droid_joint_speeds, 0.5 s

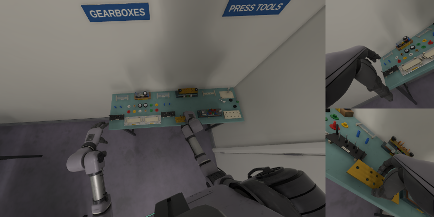R joints -13 -2 87 -17 -39 24, 388 -286 32, 0 0 -100, 96 -27 0, 44, tips 15 16 125, 23 75 125, 5 75 125, -12 42 56, -27 39 53. L joints -14 14 123 22 -59 -7, 435 276 231, 21 -9 -97, -94 24 -23, 96, tips 15 12 123, 26 -105 124, 5 -106 125, -16 -106 122, -40 -102 103. Torso joints 645. Base. Camera 212 -19 933, 34 -12 -93, -35 -94 0

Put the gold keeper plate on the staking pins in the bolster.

[-0.14, 0.47, 0.51, 0.47, -0.39, 0.00, 0.70, -0.001, -0.007, 0.004, 0.001, 0.004, 0.002, 0.000, 0.005, 0.003, 0.000, 0.002, -0.001, 0.000, 0.001, -0.002, 0.00, 0.00, 0.00, 0.00, 0.00, 0.00, 0.00, 0.000, 0.000, 0.000, 0.000, 0.000, 0.000, 0.000, 0.000, 0.000, 0.000, 0.000, 0.000, 0.000, 0.000, 0.000, 0.000, 0.000, 0.000, 0.000]
